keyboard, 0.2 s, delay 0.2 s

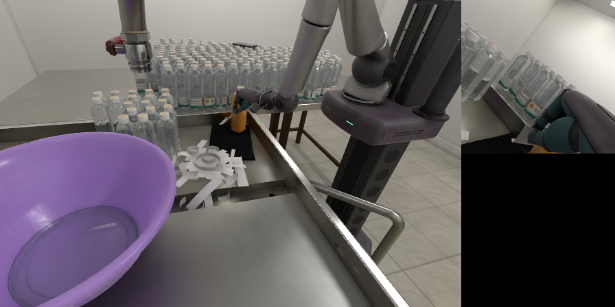R 34 370 850, -40 81 43, -55 -59 59, 0, tips 15 39 126, 17 52 126, 6 44 67, -10 41 59, -22 41 54. Camera 530, 2 57 82, 100 -4 0

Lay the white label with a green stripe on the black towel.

> d5 f18 s6
